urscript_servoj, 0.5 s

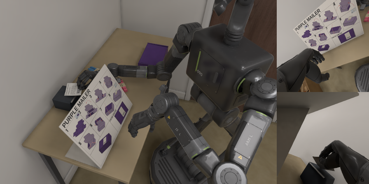R joints 6 20 24 81 115 -40 -95, 540 -410 906, 86 21 -47, 46 11 88, 0, tips 15 42 123, 21 53 125, 4 54 125, -12 52 121, -28 52 109. L joints 70 31 -72 121 56 -85 49, 381 23 974, -12 6 -99, -81 57 14, 47, tips 15 -16 124, 21 -78 126, 4 -77 125, -12 -79 122, -27 -80 109. Torso joints 329. Base. Camera 653 507 1769, -32 -62 -71, -90 44 1
servoj([0.0983, 0.3405, 0.4229, 1.4181, 2.0134, -0.6909, -1.6594]) # right
rq_move(255) # right
set_thumb([0.015, 0.042, 0.123]) # right
set_index([0.021, 0.053, 0.125]) # right
set_middle([0.004, 0.054, 0.125]) # right
set_ring([-0.012, 0.052, 0.121]) # right
set_little([-0.028, 0.052, 0.109]) # right
servoj([1.2164, 0.5411, -1.2614, 2.1170, 0.9710, -1.4794, 0.8615]) # left
rq_move(131) # left
set_thumb([0.015, -0.016, 0.124]) # left
set_index([0.021, -0.078, 0.126]) # left
set_middle([0.004, -0.077, 0.125]) # left
set_ring([-0.012, -0.079, 0.122]) # left
set_little([-0.027, -0.080, 0.109]) # left
set_torso([0.329])
set_base([0.000, 0.000, 0.0000])

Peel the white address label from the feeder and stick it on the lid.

servoj([0.0414, 0.5707, 0.3240, 1.7051, 1.9220, -0.5483, -1.2365]) # right
set_thumb([0.016, 0.049, 0.120]) # right
set_index([0.020, 0.048, 0.123]) # right
set_middle([0.004, 0.051, 0.123]) # right
set_ring([-0.013, 0.052, 0.121]) # right
servoj([1.2162, 0.5412, -1.2613, 2.1147, 0.9746, -1.4784, 0.8586]) # left
rq_move(132) # left
set_thumb([0.014, -0.016, 0.124]) # left
set_middle([0.004, -0.078, 0.125]) # left
set_ring([-0.012, -0.078, 0.122]) # left
